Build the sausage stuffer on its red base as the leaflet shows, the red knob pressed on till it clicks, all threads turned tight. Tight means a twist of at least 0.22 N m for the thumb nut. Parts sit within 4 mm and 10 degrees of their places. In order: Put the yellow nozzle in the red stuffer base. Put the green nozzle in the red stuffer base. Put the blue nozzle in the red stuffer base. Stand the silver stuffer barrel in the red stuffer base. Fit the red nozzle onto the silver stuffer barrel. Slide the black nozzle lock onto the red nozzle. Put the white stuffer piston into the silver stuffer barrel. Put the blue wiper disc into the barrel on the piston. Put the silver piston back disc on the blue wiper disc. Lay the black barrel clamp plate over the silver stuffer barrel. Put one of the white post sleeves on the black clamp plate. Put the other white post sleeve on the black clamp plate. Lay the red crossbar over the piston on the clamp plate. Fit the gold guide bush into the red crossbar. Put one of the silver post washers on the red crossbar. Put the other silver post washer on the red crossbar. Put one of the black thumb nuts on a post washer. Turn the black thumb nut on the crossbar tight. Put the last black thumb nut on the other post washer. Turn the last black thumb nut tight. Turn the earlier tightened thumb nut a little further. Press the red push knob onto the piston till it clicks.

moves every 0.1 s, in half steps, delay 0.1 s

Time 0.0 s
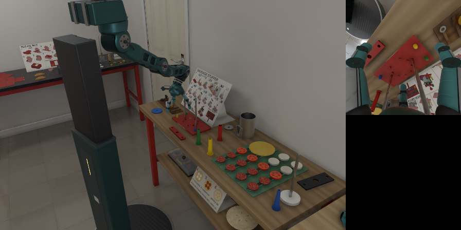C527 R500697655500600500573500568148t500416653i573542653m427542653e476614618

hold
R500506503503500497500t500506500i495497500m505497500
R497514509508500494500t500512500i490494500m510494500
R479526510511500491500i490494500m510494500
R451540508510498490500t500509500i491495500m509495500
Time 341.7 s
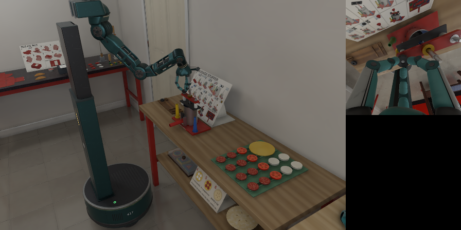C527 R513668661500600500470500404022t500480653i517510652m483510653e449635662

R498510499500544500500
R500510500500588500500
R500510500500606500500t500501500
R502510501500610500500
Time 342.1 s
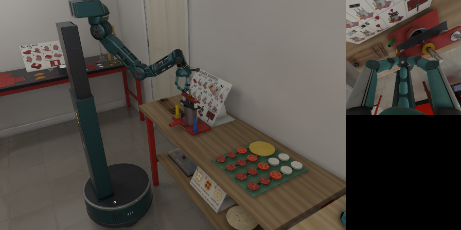C527 R513668661500600500436500423022t500480653i517510652m484509652e444640665

R502510501500610500500
R502508501498604499500m498501501
R502500501498566499500
R502494501498516499500t500502499
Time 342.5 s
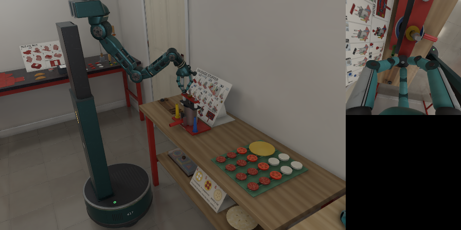C527 R513668661499600500401499488022t500480653i517510652m484509652e440644670

R503494499498460499500
R501494498500416500500t500501500
R499496497500396500500t500499500m501500500
R501498498501394498500
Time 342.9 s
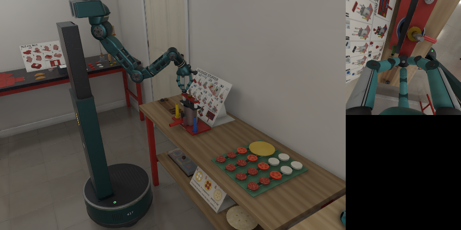C527 R513667661499600499413499451022t500482652i517510652m483510653e443641666

R502500501503394499500t500499500
R502502501502400501500
R502508501500438500500
R501514498500486500500
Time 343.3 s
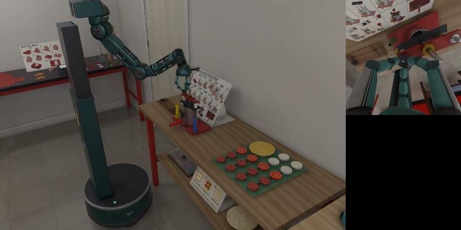C527 R513668661500600499470500405022t500481652i517510652m483510653e449635662

R498510499500542500500
R500510500500588500500
R502510501500608500500
R502510501500610500500m499501501
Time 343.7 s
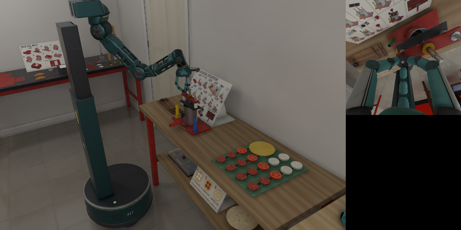C527 R513668661500600500436499423021t500480652i517510652m484509652e444640665

R502510501500610500500
R502508501499604497500t500501500
R502500501499566497500m498501501
R503492499498516499500
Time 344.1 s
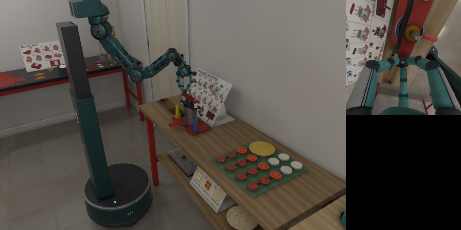C527 R513668661500600500401500488021t500480652i517510652m484509652e440644670

R503492499498460499500
R502496501500424500500m500500501
R500498500500442500500m501500500
hold
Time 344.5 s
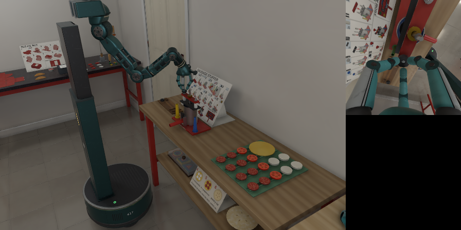C527 R513667662499600500410499457022t500481652i517510652m482510653e442642667

hold
hold
R500502500500456500500
R499502497500410500500
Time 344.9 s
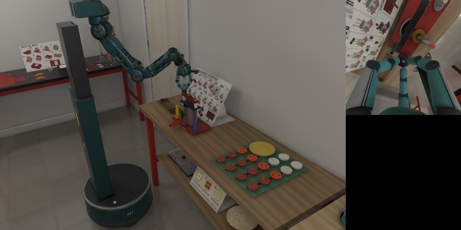C527 R513667662500600499414499450022t500481652i517510652m483510653e443641666

R501498498502394501500
R501500498502402501500
R502508501503438499500
R502514501500486500500
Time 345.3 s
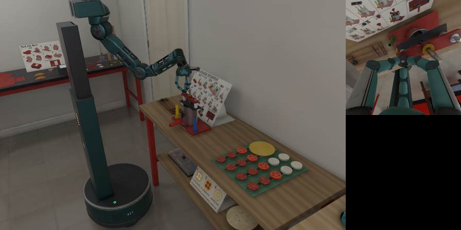C527 R513668661500600500469500405022t500481652i517510652m483510653e449635662

R500512500500544500500
R500510500500588500500t500499500
R500510500500606500500
R502510501500610500500
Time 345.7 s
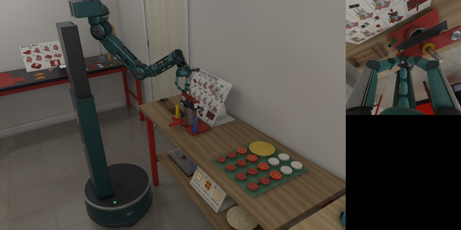C527 R513668661500600500428500431021t500480652i517510652m484509652e444640665

R502510501500610500500
R502508501498604499500m499501501
R504500502498566499500
R504494502499518497500t500500501m499501502
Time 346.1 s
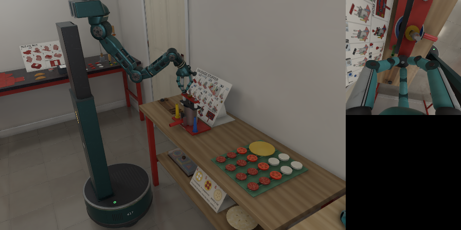C527 R513668661499600500400499491022t500480652i517510652m484510652e440644670

R503494499498460499500
R499496497498414499500m501500500
R498496499501396498500
R500498500500394500500t500500499
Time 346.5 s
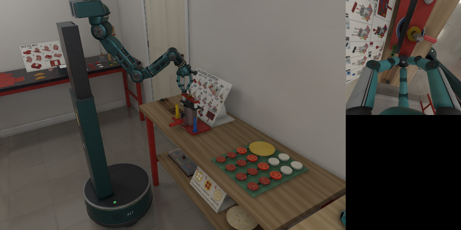C527 R513668661500600499413499451022t500480653i517510652m483510653e442641666

R503500499500394500500
R503502499502400501500
R502508501502438501500
R500514500502486501500
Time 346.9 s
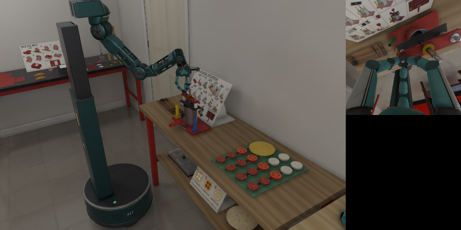C527 R513668661500600500472500404022t500480652i517510652m484509652e449635662

R500512500500544500500
R500510500500588500500
R502510501500606500500
R502510501500610500500t500501500m498501501
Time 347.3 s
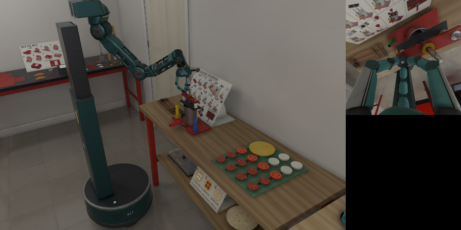C527 R513668661500600500435500424021t500480652i517510652m485509652e444640665

R502510501498610499500
R504508502499604497500m498501501
R504500502499566497500
R503494499498516499500t500501501m498501502
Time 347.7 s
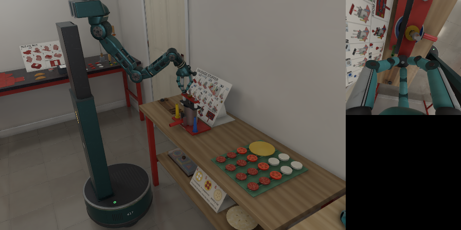C527 R513668661500600500400500491022t500481652i517510652m483510652e440644670

R503494499498460499500m499501501
R500496500500416500500m501500500
R498498499500398500500
R501498498501394498500t500499499
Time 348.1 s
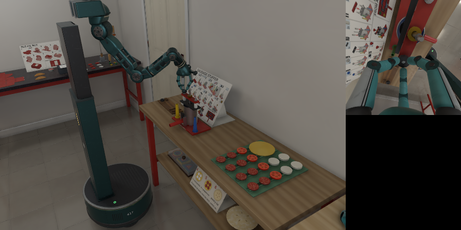C527 R513668661499600499418499443022t500481653i517510652m483510653e443641666

R503498499503392499500
R503500499502400501500
R502508501500438500500
R500514500500488500500
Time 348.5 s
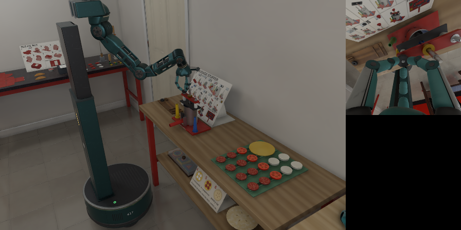C527 R513668661500600500472500404022t500480652i517510652m483510653e449635662

R498512499500542500500
R500510500500586500500
R501510503500608500500t500501500m499501501
R502510501500612500500
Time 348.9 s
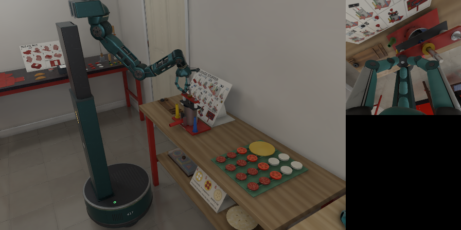C527 R513669661500600500428500431021t500480652i517510652m484509652e444640665

R502510501500610500500m498501501
R502508501498602499500
R502500501499566497500
R502494501499518497500
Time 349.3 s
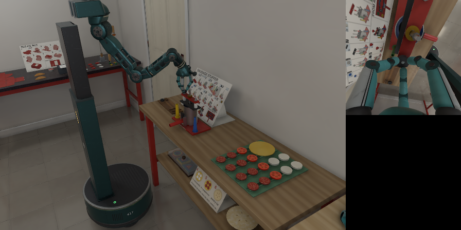C527 R513669661500600500401500488022t500480652i517510652m484509652e440644670

R502494501498460499500t500501501
R501496498498416499500
R501498498500398500500t500499500
R501498498500394500500t500499500m501500500
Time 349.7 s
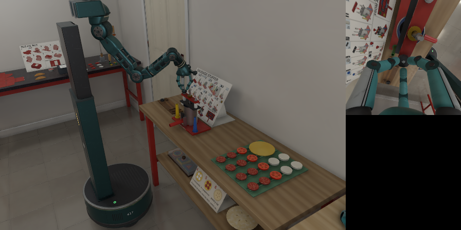C527 R513668662500600499418499443022t500481653i517510652m483510653e443641666

R501498498500392500500
R503500499502400501500
R502500501502438501500
hold
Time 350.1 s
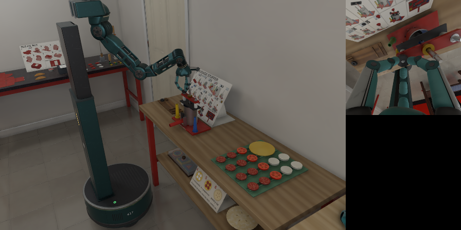C527 R513668661500600500472500404022t500480653i517510652m483510653e449635662

hold
R500498500500500500500
hold
hold
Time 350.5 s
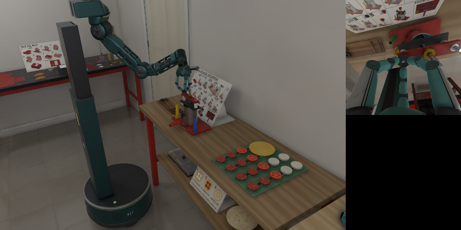C527 R513667661500600500473500404022t500480653i517510652m483510653e450634662

hold
hold
R498508499
R498516499500506500500
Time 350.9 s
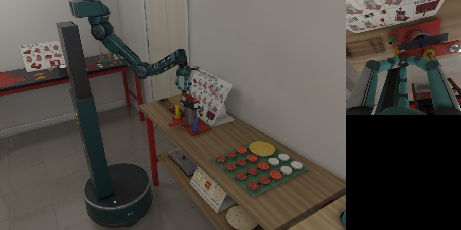C527 R513668661500600500473500404022t500480653i517510652m483510653e450634662

R500512500500544500500
R500510500500586500500
R501510503500606500500t500501499
R501510503500608500500m499501501
